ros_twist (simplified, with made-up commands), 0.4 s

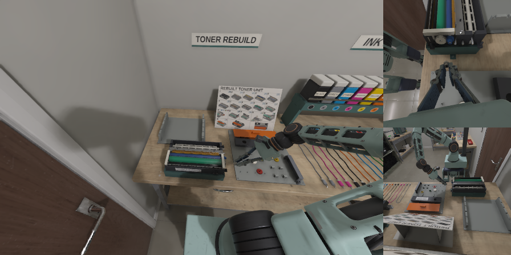R 371 -84 958, -5 60 -80, 97 21 10, 10. Base. Camera 1 142 1561, 71 6 -70, 8 -100 0

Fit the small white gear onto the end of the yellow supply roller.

twist: {linear: {x: 0.041, y: 0.017, z: 0.010}, angular: {x: 1.06, y: 0.30, z: -0.29}}
gripper: {position: 0.008}
cmd_vel: {linear: {x: 0.000, y: 0.000}, angular: {z: 0.000}}
